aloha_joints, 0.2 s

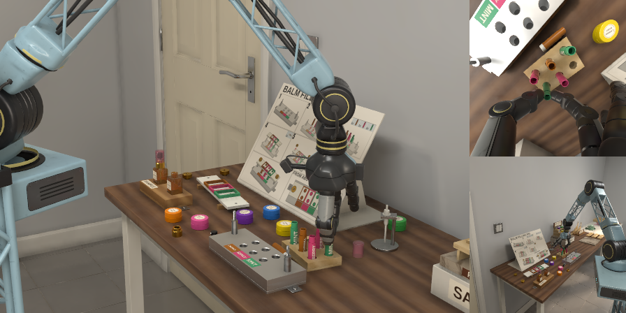R joints 62 38 8 104 -2 36 -74, 452 -536 874, 7 2 -100, 94 34 7, 9, tips 0 -18 175, 30 116 164, 0 14 177, -30 116 164. Torso joints 482. Base. Camera -731 -1222 1452, 75 59 -30, 62 -79 0
[1.081, 0.666, 0.147, 1.822, -0.034, 0.634, -1.283, 0.06, 0.000, -0.018, 0.175, 0.030, 0.116, 0.164, 0.000, 0.014, 0.177, -0.030, 0.116, 0.164, 0.482, 0.000, 0.000, 0.000]

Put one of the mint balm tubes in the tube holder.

[1.090, 0.641, 0.156, 1.818, -0.035, 0.667, -1.300, 0.00, 0.000, -0.010, 0.172, 0.030, 0.108, 0.169, 0.000, 0.001, 0.172, -0.030, 0.108, 0.169, 0.482, 0.000, 0.000, 0.000]
